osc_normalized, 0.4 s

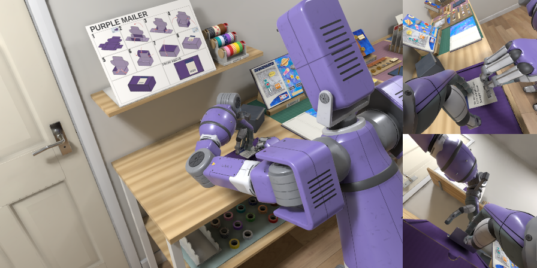R 458 -26 911, 83 5 -55, 55 3 84, 1, tips 15 39 124, 21 55 125, 4 55 124, -12 51 121. L 515 4 901, -17 31 -93, -30 89 35, 58, tips 15 -9 125, 21 -81 126, 4 -82 125, -12 -85 121. Base. Camera -370 639 1736, 73 -38 -56, -53 -84 -12

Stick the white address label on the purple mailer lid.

[-0.080, -0.004, 0.002, 0.000, 0.000, 0.000, 0.26, -0.004, -0.126, -0.003, -0.001, 0.085, -0.001, -0.001, 0.086, 0.006, 0.000, 0.118, -0.003, 0.003, -0.001, -0.002, 0.000, 0.000, 0.000, -0.43, 0.000, 0.000, 0.000, 0.006, -0.019, -0.002, 0.005, -0.017, 0.005, 0.000, 0.000, 0.000, 0.000, 0.000, 0.000]
